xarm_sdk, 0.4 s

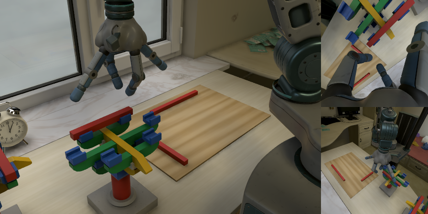R 488 195 253, 0 1 -100, 100 0 0, 23, tips 0 -21 158, 123 0 139, 0 21 157, -124 0 138. Base. Camera -33 565 568, 63 -59 -51, -68 -73 1
arm.set_servo_cartesian([488.4, 194.7, 253.2, -179.8, -0.4, 90.0])
arm.set_gripper_position(119)
arm.move_thumb(0.0, -20.8, 157.6)
arm.move_index(123.5, 0.0, 138.6)
arm.move_middle(0.0, 20.7, 157.2)
arm.move_ring(-124.2, 0.0, 138.0)
base.move(0.0, 0.0, 0.0)

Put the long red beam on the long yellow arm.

arm.set_servo_cartesian([526.1, 111.9, 206.6, -179.8, -0.1, 89.9])
arm.set_gripper_position(120)
arm.move_thumb(0.0, -21.6, 157.5)
arm.move_index(123.8, 0.0, 138.4)
arm.move_middle(0.0, 20.6, 157.3)
arm.move_ring(-124.3, 0.0, 138.3)
